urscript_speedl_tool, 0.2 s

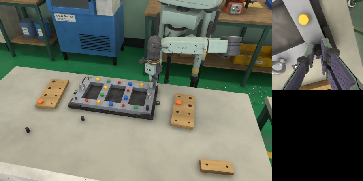R 94 744 915, 0 100 0, 57 0 82, 12. Base. Camera 806, 0 66 76, 100 -1 0

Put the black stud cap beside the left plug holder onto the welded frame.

speedl(in_tool([0.000, 0.000, 0.000, 0.01, -0.01, 0.00]), a=5)
rq_move(197)
set_base([0.000, 0.000, 0.00])
